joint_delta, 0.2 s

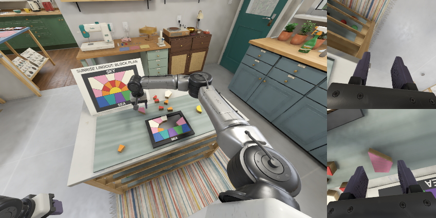R joints 86 57 -92 83 89 -85 73, 573 -422 810, 0 0 -100, 74 68 0, 58. L joints 83 34 -86 102 84 -91 47, 520 132 821, 0 1 -100, 35 94 1, 42. Torso joints 253. Base. Head -60 47. Camera 200 -69 1321, 34 -59 -74, -87 -50 0

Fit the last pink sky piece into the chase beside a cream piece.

R499497501495500501495500 B500500500 E501500
